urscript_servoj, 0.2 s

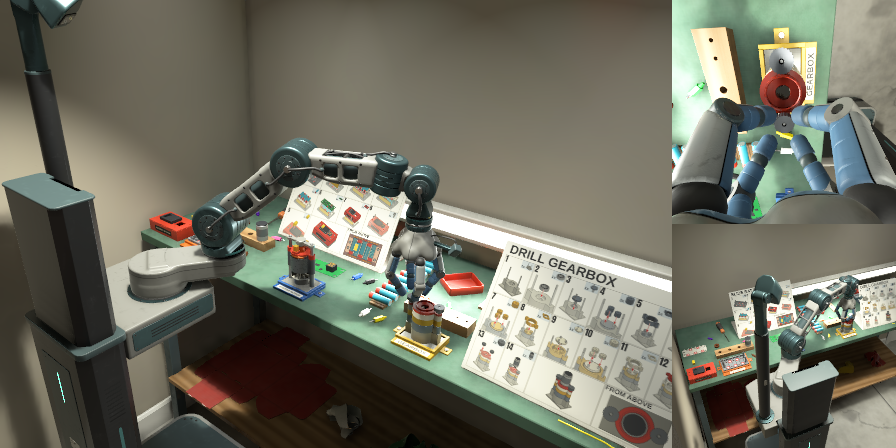R joints 34 35 42 59 -1 79 160, 375 -550 131, 0 0 -100, -66 75 0, 30, tips 0 -25 158, 25 0 157, 0 24 158, -24 0 158. Torso joints 576. Base. Camera -603 -1081 791, 72 56 -41, 62 -78 1
servoj([0.5947, 0.6107, 0.7286, 1.0245, -0.0192, 1.3854, 2.8000])
rq_move(207)
set_thumb([0.000, -0.025, 0.158])
set_index([0.025, 0.000, 0.157])
set_middle([0.000, 0.024, 0.158])
set_ring([-0.024, 0.000, 0.158])
set_torso([0.576])
set_base([0.000, 0.000, 0.0000])

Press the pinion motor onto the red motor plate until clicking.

servoj([0.6069, 0.5957, 0.7200, 0.9982, -0.0237, 1.4198, 2.8072])
rq_move(206)
set_index([0.025, 0.000, 0.158])
set_middle([0.000, 0.025, 0.158])
set_ring([-0.026, 0.000, 0.158])
set_base([0.000, 0.000, -0.0001])
